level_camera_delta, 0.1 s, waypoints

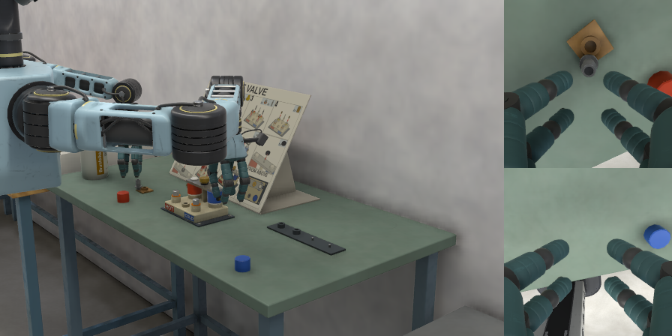R -54 451 1413, 0 100 0, 41 0 -91, 29, tips 18 -23 131, 19 23 131, -19 22 131, -19 -22 131. L -341 520 1848, 0 100 0, 2 0 -100, 24, tips 19 20 131, 19 -20 131, -19 -20 131, -19 20 131. Base. Camera 1354, 0 27 96, 100 1 0

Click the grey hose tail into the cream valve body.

R499499500500500500499t499501499i500500500m500500500r500501500 L500522500500498499501t500500501i500500500m500500500r500499499 B500500500
